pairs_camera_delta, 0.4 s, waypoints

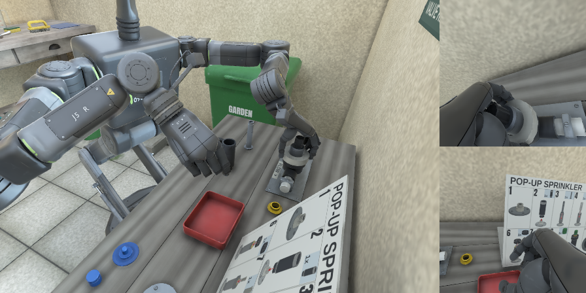R -5 37 506, 33 61 72, 57 48 -66, 22, tips 15 21 124, 15 72 126, 7 44 74, -10 41 66, -21 39 60. L 221 22 716, -2 82 58, -100 -1 -2, 68, tips 16 -7 125, 22 -90 125, 4 -90 125, -13 -83 122, -28 -85 109. Base. Camera 511, 2 -81 -58

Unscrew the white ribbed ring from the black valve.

R: position x=+0 y=+0 z=+0 grip=+1 thumb thumb_x=+0 thumb_y=+0 thumb_z=+0 index index_x=+0 index_y=+0 index_z=+0 middle middle_x=+0 middle_y=+0 middle_z=+0 ring ring_x=+0 ring_y=+0 ring_z=+0 little little_x=+0 little_y=+0 little_z=+0 | L: position x=+1 y=+0 z=+1 rotation rx=+1.2 ry=-31.8 rz=-23.2 grip=-14 thumb thumb_x=+3 thumb_y=-43 thumb_z=-10 index index_x=-1 index_y=+27 index_z=-3 middle middle_x=+0 middle_y=+15 middle_z=-2 ring ring_x=+1 ring_y=+1 ring_z=+0 | base forward=+0 left=+0 turn_left=+0.0
